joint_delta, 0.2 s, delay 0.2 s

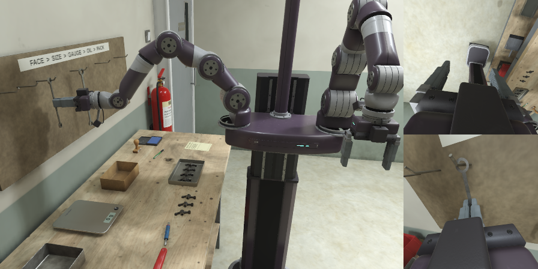R joints 74 39 10 93 0 -51 0, 246 -823 444, 28 -96 -2, -96 -28 0, 7. L joints 0 10 5 115 0 50 0, 394 188 374, 0 0 -100, 0 -100 0, 94. Torso joints 922. Camera 1141 -118 743, -91 -17 -39, -18 98 0

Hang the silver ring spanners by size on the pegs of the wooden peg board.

R500504502499499491500529
